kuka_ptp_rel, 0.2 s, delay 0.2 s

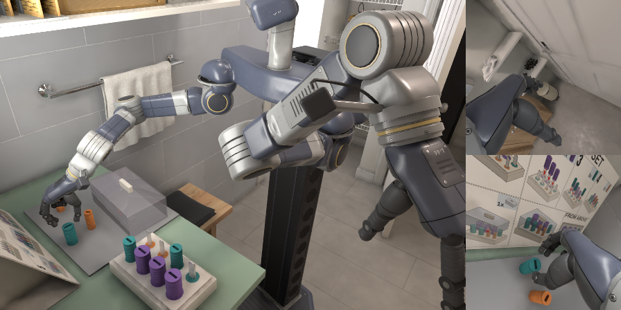R joints 38 79 -84 83 43 -82 71, 611 -217 96, 0 0 -100, 90 -43 0, 39, tips 15 20 125, 23 74 126, 6 74 126, -10 40 66, -21 39 59. L joints 9 113 46 61 -90 -101 -4, 420 546 455, -1 0 -100, -26 -97 0, 96, tips 15 12 123, 21 -106 124, 4 -106 125, -13 -107 122, -28 -104 102. Torso joints 576. Base. Camera 725 605 736, -57 -64 -51, -76 65 3

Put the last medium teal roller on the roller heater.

R: PTP_REL {A1 0.04, A2 -1.24, A3 -0.75, A4 -0.52, A5 -1.18, A6 1.08, A7 0.26}
R: GRIP(25.9)
R: SET_thumb({thumb_x 0.1, thumb_y 0.9, thumb_z 0.0})
R: SET_index({index_x 0.0, index_y -1.9, index_z 0.0})
R: SET_middle({middle_x 0.0, middle_y -1.9, middle_z 0.0})
